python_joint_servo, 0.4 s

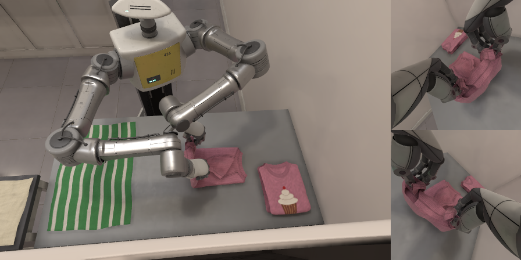R joints 87 55 -71 105 102 -62 -8, 633 -82 979, -3 -14 -99, 24 96 -14, 3, tips 18 45 132, 25 64 135, 6 64 135, -11 58 131. L joints 113 30 -91 98 -86 95 -41, 503 -26 979, -8 -11 -99, -61 -78 14, 1, tips 18 -46 132, 24 -63 135, 7 -63 135, -11 -57 132. Torso joints 628. Base. Camera 831 -210 1844, -38 23 -89, 47 88 3
right.servo_j([1.524, 0.953, -1.247, 1.835, 1.788, -1.084, -0.146])
right.gripper.move(0.003)
right.move_thumb(0.018, 0.045, 0.132)
right.move_index(0.025, 0.064, 0.135)
right.move_middle(0.006, 0.064, 0.135)
right.move_ring(-0.011, 0.058, 0.131)
left.servo_j([1.967, 0.522, -1.589, 1.713, -1.499, 1.666, -0.715])
left.gripper.move(0.001)
left.move_thumb(0.018, -0.046, 0.132)
left.move_index(0.024, -0.063, 0.135)
left.move_middle(0.007, -0.063, 0.135)
left.move_ring(-0.011, -0.057, 0.132)
torso.move(0.628)
base.move(0.000, 0.000, 0.000)

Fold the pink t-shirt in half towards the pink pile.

right.servo_j([1.569, 0.808, -1.262, 1.703, 1.762, -1.124, -0.124])
right.gripper.move(0.000)
right.move_thumb(0.021, 0.072, 0.119)
right.move_index(0.022, 0.045, 0.127)
right.move_middle(0.006, 0.054, 0.131)
left.servo_j([1.924, 0.655, -1.599, 1.751, -1.523, 1.639, -0.801])
left.gripper.move(0.000)
left.move_thumb(0.021, -0.073, 0.118)
left.move_index(0.022, -0.043, 0.127)
left.move_middle(0.006, -0.052, 0.130)
left.move_ring(-0.011, -0.056, 0.132)
